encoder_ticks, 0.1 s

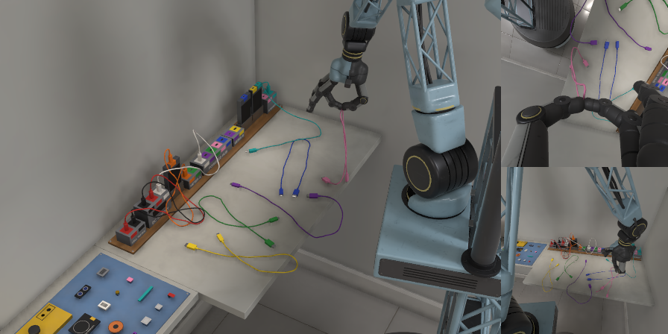R joints 46 19 -13 123 17 39 -75, 367 -423 1084, 10 5 -99, 99 7 10, 0, tips 0 -11 159, 30 94 176, 0 7 162, -30 94 176. Torso joints 592. Base. Camera 116 1435 2290, 22 -76 -61, -96 -27 -2
2568,2259,1896,3451,2238,2492,1191,0,0,-11,159,30,94,176,0,7,162,-30,94,176,592,0,0,2048

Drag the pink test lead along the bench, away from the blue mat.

2592,2287,1909,3444,2251,2470,1140,0,0,3,149,30,94,176,0,-17,145,-30,94,176,592,0,0,2048
